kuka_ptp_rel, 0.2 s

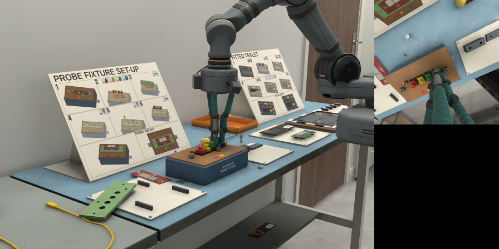R joints -29 -29 31 97 -16 61 26, 400 403 80, 0 1 -100, 28 -96 -1, 11. Torso joints 663. Base. Camera -339 1498 429, 59 -77 -23, -79 -61 1

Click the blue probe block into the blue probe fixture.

PTP_REL {A1 -0.08, A2 -0.02, A3 0.05, A4 0.12, A5 -0.15, A6 -0.21, A7 0.33}
GRIP(8.8)
